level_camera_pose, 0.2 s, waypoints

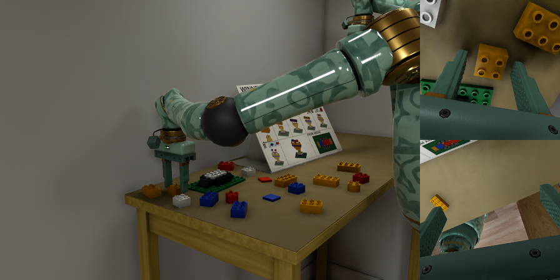R 535 0 1380, 0 100 0, 81 0 58, 110. L -96 311 966, 0 100 0, -73 0 69, 52. Base. Camera 1134, 0 19 98, 100 2 0
R634500595500600500581500558110 L476578491500600500427500569052 B500500500

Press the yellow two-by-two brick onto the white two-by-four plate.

L476579491500600500427500569052
